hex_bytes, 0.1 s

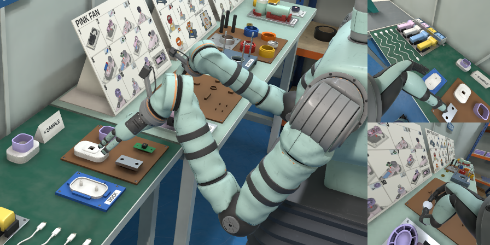R 44 806 1627, -52 85 11, 22 1 98, 9, tips 14 24 90, 15 53 92, 5 38 53. L -75 722 1179, -26 65 71, 65 -43 63, 81, tips 13 10 103, 18 -89 104, 3 -90 105. Base. Camera 897, 5 50 87, 100 -10 0

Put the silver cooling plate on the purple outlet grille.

81873783080B7F77FAFFF8008008008008008008008008008007FC7FE800800800000800800800800800800800800800800800800
